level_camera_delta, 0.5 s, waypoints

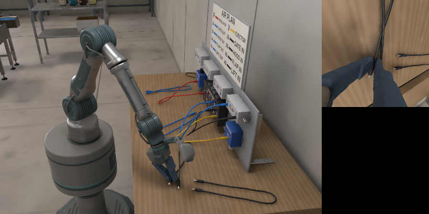R 43 841 885, 36 92 -15, 85 -39 -35, 8. Base. Camera 1663, -1 50 87, 100 1 0

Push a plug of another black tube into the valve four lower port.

R499483499500500500498 B500500500
